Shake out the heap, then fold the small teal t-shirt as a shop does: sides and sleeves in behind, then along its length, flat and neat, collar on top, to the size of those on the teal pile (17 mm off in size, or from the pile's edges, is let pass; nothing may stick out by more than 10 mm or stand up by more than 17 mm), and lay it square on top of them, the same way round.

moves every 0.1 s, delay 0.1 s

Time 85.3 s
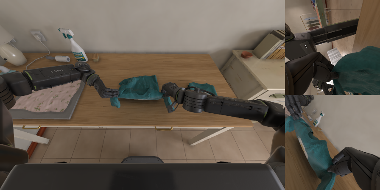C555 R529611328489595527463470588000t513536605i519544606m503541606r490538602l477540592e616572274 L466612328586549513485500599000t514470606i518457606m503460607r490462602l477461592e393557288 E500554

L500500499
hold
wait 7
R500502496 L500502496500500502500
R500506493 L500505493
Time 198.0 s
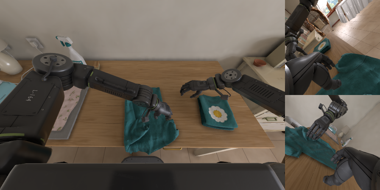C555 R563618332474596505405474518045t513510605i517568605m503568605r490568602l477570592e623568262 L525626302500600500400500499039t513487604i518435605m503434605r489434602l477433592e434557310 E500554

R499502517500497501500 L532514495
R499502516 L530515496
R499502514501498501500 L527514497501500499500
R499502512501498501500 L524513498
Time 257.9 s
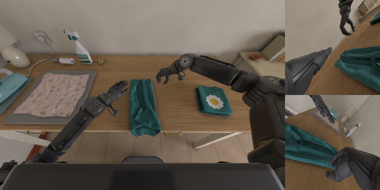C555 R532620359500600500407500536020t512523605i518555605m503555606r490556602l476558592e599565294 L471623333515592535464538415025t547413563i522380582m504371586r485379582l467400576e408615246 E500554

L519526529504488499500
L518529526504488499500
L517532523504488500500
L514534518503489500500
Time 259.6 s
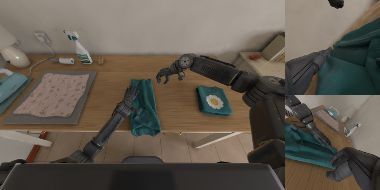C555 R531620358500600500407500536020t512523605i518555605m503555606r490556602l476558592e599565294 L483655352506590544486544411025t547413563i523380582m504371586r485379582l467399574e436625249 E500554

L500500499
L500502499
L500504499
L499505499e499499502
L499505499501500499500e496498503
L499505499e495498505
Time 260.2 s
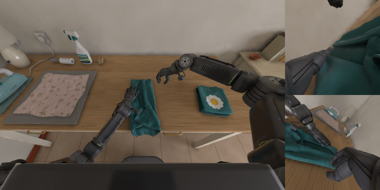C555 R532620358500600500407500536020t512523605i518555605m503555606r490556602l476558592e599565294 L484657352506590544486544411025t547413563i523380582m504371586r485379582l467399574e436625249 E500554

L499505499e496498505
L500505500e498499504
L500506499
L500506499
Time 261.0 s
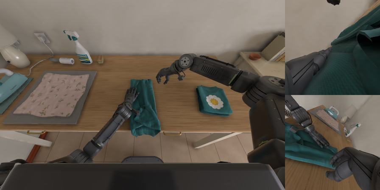C555 R531620358500600500407500536020t512523605i518555605m503555606r490556602l476558592e599565294 L484661352507589544486545412025t547413563i523380581m504371586r485379582l467399574e435625250 E500554

hold
hold
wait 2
L499490499t499499499m500501501
L499480498
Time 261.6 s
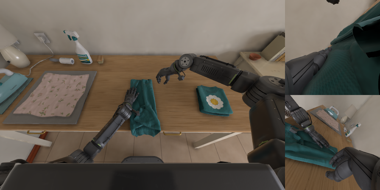C555 R531620358500600500407500536020t512523605i518555605m503555606r490556602l476558592e599565294 L483661352507589545486545412025t547413563i523379581m504371585r485378582l467399574e435625250 E500554

L497469496499499500500
L494465493
L490465487
L488468481
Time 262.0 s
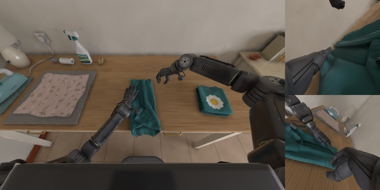C555 R531620358500600500407500536020t512523605i518555605m503555606r490556602l476558592e599565294 L483655351507590544487545411024t546412562i523380581m504372586r485379582l467399574e432624250 E500554

L486474476t501501501
L487481475
L490489482
L495495490
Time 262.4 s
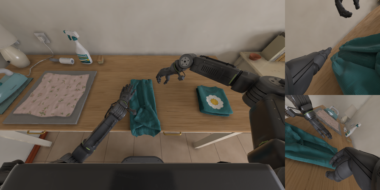C555 R532620358500600500407500536020t512523605i518555605m503555606r490556602l476558592e599565294 L479644344506590544487544411024t547413563i523380581m504372586r485379582l467399574e426623245 E500554

hold
hold
hold
hold
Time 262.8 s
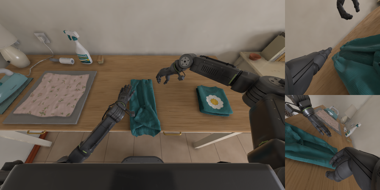C555 R532620359500600500407500536020t512523605i518555605m503555606r490556602l476558592e599565294 L477643342506590544487544411025t547413563i523380581m504372586r485379582l467399574e425623243 E500554

R497500503500504500500t500495500i500505500m500505500r500505500l500505500 L499494506498502500500e493495515
R494501508500508500500t500490500i500510500m500510500r500510500l500510500 L500487513496504501500
R490503514500512500500 L500480523493506502500
R487504518500515500500 L501477530491508502500
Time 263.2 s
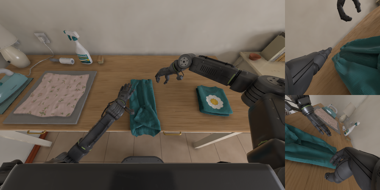C554 R531621360500600500409500541033t512517605i518562605m503562606r490563602l476565592e598565295 L477641345507591541484542410025t547413563i523380581m504372586r485379582l467399574e423622247 E500554

R485505521500518500500 L502476536490509502500
R484505522501521500500 L503477540489510502500
R483505523501522500500 L504479543488509503500
R483504524501522500500 L504480545488509504500
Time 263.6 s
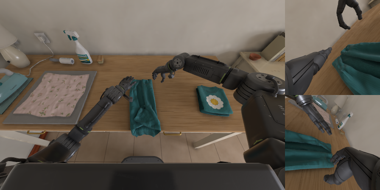C555 R526623367500600499419500559039t512513605i518565605m503565606r490566602l476567592e593565298 L478634356508595529474530408025t547413563i523380581m504372586r485379582l467399574e421616263 E500554

R484504523501521500500 L505483544488508504500
R485504521501519500500 L505486541489507503500
R487504518501516500500 L505489536491506503500
R490503514501513500500 L504492529493505502500
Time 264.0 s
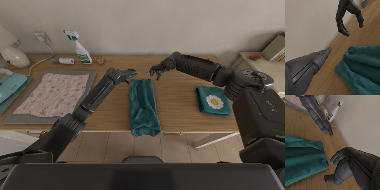C555 R521625375500600500436500577039t512513605i518565605m503565606r490566602l476567592e586565302 L480629371505599514465515408025t547413563i523380581m504372586r485379582l467399574e425607281 E500554

R494501508501509500500 L503495518
hold
L501498502
L500499499500500500500
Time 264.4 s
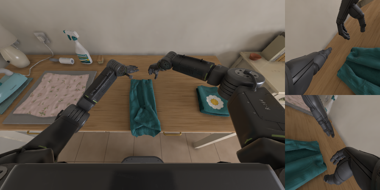C555 R519625378500600500444500583039t512513605i518565605m503565606r490566602l476567592e581566304 L481628377504599509461510408025t547413563i523380581m504372586r485379582l467399574e430601289 E500554

R499499499
hold
hold
Lt502501501i500501502l500500499
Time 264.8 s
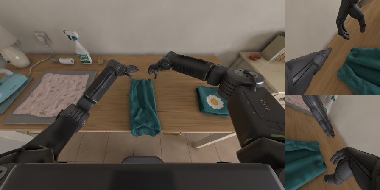C555 R519625378500600501444499583039t512513605i518565605m503565606r490566602l476567592e581566304 L481628377504599509461510408025t547413563i523380581m504372586r485379582l467399574e430600289 E500554

L500499499t515516510i498508509m500505505r500502502
Lt517540525i497515514m500514512r501509509l501500500
Lt499563536i496522517m500528516r503518514l504504504
Lt463575532i497521514m500528513r503520514l506506506
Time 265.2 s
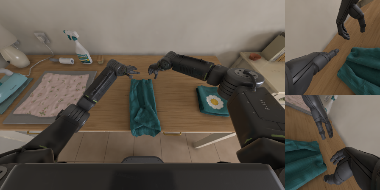C555 R518625378500600501444499583039t512513605i518565605m503565606r490566602l476567592e581566304 L481628377504599509461510408040t564438580i520391593m504382595r486384588l468401576e430600289 E500554

Lt455559517i498516509m500520507r503521511l507508507
Lt466533503m500512502r502514506
Lt485516497r501508503l503505503
Lt491507498l501503502
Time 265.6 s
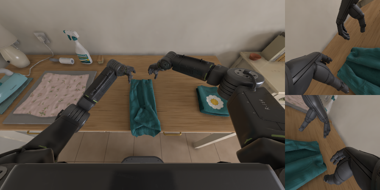C555 R519625378500600501444499583039t512513605i518565605m503565606r490566602l476567592e581566304 L481628377504599509461510408081t520506605i518411604m504409605r490408602l475410584e430600289 E500554

R499500501500501500500 L500500502500500501500t494494500i500504501m500506500r500507500l501505503
R496501505500502500500 L502501507499501501500t496486501i500509501m500511501r500512500l501509505
R492504510499504499500 L504502513498501501500t499486500i500510500m500513500r500512500
R489507515499506499500 L505504517497502502500t500489500m500512500r500512500
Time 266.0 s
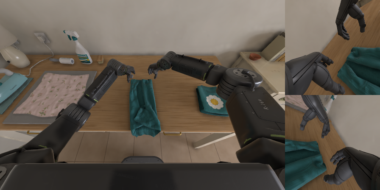C555 R518626380500600500445499583039t512513605i518565605m503565606r490566602l476567592e580566305 L481628378504600508461509409067t513499605i517421607m504418606r490419602l477418589e431600290 E500554

R488510517500507499500 L506507519496502502500t500490500i500503498m500512500r500512500l500507503
R488513517500508500500 L506509520496503503500i500506499m500507500r500510500l500510502
R489515515501508500500 L505511518496502502500i500509500m499505500r500505500
R491517513500507500500 L505513515496502502500t500496500i500501500m500501500l500506500
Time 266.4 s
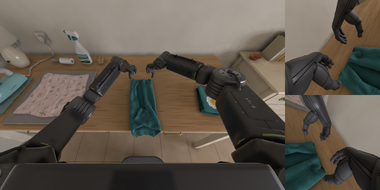C555 R514629385500600499452501588039t512513605i518565605m503565606r490566602l476567592e571568307 L483631385501600503458504409045t513488605i517429605m504431605r490433602l477428592e437595295 E500554

R493518510501505500500 L504515511t501484497i500505500m500504499r500501500
R494520507 L503517509499501501500t500499500i500501500m500501500
R496520504 L502517506t500491498i500509499m500505499
R497518502 L502516503t499508501i500501500m500501500
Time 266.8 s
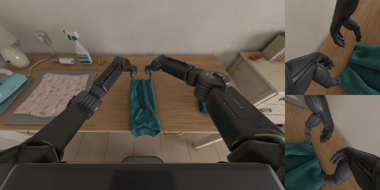C555 R512636389500600499457501590039t512513605i518565605m503565606r490566602l476567592e562571307 L484636389500600500457500410034t513480604i517433605m504434605r490434602l477432592e444590299 E500554

R499514500 L501512501
Li500498500m500498501
hold
hold
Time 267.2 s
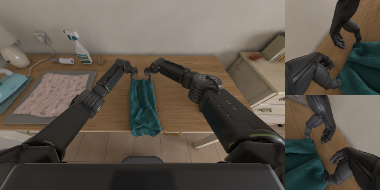C555 R511641390500600500457500590039t512513605i518565605m503565606r490566602l476567592e557575307 L485640390500600500456500410038t512486605i517434605m504435605r490434602l477432592e447590300 E500554

L500499498
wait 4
R499498498
hold
hold
hold
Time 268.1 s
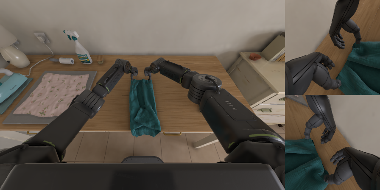C555 R511641390500600500457500590039t512513605i518565605m503565606r490566602l476567592e557575307 L485641390500600500456500410039t512486605i517435605m504434606r490434602l477432592e447590300 E500554

hold
R500501497 L500501498
R500504497 L500504498
R500508497 L500507497
R501510498 L500509497
R501511498 L500511497499500500500
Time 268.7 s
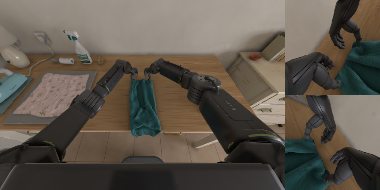C555 R511642390500600500457500590039t512513605i518565605m503565606r490566602l476567592e556575307 L485642390500600500456500410039t512486605i517435605m504434606r490434602l477432592e447590300 E500554

R501511498 L500511498
R500510497 L500510498
R500508497 L500508498
hold
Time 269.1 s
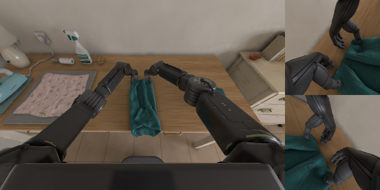C555 R511646390500600500457500590039t512513605i518565605m503565606r490566602l476567592e553578306 L485646390500600499456499410039t512486605i517435605m504434606r490434602l477432592e449589300 E500554

hold
Rt501500500
hold
Lt501501500
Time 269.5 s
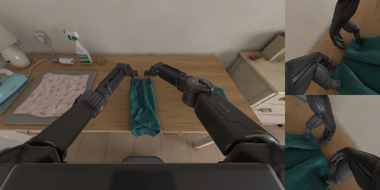C555 R511647390500600500457500590040t512513604i518565605m503565606r490566602l476567592e552578306 L485647390500600499456499410040t512487604i517435605m504434606r490434602l477432592e450589300 E500554

Rt502499500
L500500498
R500501498 L500501498
hold
hold
Rt502500500 L500501498t501501500
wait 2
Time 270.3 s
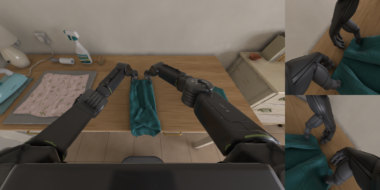C555 R511647390500600500457500590040t512513604i518565605m503565606r490566602l476567592e552578306 L485647390500600499456499410040t512487604i517435605m504434606r490434602l477432592e451589301 E500554

L500502498
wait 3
R501501497t501505500i500495500m500494499r500495500l501496500 L499501497t501496500i500505500m500506499r500505500l500504500
R501501496 L498501496t501495500
R502501494i500495500m500495500r500495500 L498501495i500505500m500505500r500505500l500504500
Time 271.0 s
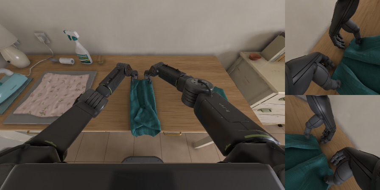C555 R511647390500600500457500590036t512514604i518563605m503562605r490563602l477565592e552579306 L485647390500600499456499410036t512486604i517437605m504437605r490437602l477434592e451589301 E500554

R502501494t501504500i500495500m500496500r500494500l500497500 L498502494t501496500i500504500m500504500r500505500l500505500
R502501494t501504500i500496500m500496500r500495500l500497500 L498502494t501496500i500504500m500504500r500505500
R503501494t501504500i500495500m500495500r500494500l500497500 L497502494i500504500m500505500r500505500l500505500
R503501493i500495500m500496500r500494500l500496500 L497501494t501497500i500504500m500504500r500505500l500505500
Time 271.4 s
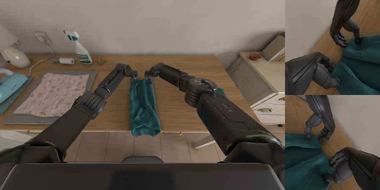C555 R512647389500600500457500590025t512519604i518557605m503557605r490557602l477561592e555578306 L484647389500600499456499410025t512481604i517443605m504443605r490443602l477440592e449591300 E500554

R503501493t501503500i500495500m500496500r500494500l500496500 L497502494t501498501i500504500m500504500r500505500l500505500
R503501494t501503501i500495500m500495500r500494500l500496500 L498502494t501498501i500505500m500505500r500505500l500506500
R502501494i500495500r500494500l500495500 L497502494t500498501i500505500r500505500l500506500
R502502494t500502501i500495500m500495500r500494500l500495500 L498502494t501497500i500505500m500505500r500505500l501506500
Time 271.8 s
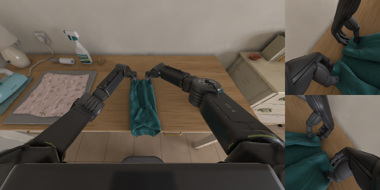C555 R512647388500600500457500590015t512524604i518552605m503552605r490550603l477557592e558578306 L484647388500600500456500410016t512476604i517447605m504448605r490448602l476446592e446593298 E500554

Rt500503500i500494500m500495500r500494500l500494500 L498502496t501497501i500505500m500505500r500505500l501506500
R501502497t500503500i500494500m500495500r500494500l500494500 L499502497i500506500m500505500r500506500l500506500
Rt500503500i500493499m500495500r500494499l500494500 Lt500498501i500506500m500505500r500506500l500506500
Rt500504501i500491498m500495500l500494500 Lt500496500i500507499m500505500r500506500l500506500
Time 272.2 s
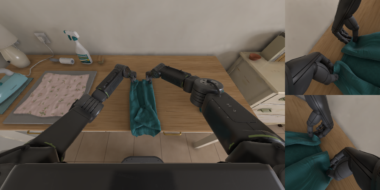C554 R513647387500600500457500590006t512528604i518547607m503546606r489542603l477549592e560578306 L483647387500600500456500410005t512471604i518453606m504454605r490456603l477454592e445594298 E500554

Rm500494500l500494500 Lt501495500i500508498m500506500r500505499l500505500
Rt500506500m500494500r500499500l500494499 Lt501493500i500508498m500506500
R500502498t501510497i499493498m500496498 L499502499t501490497m500504498
Rt503525489i497485493m501492495 Lt503475490i498515494m501509495r500501500
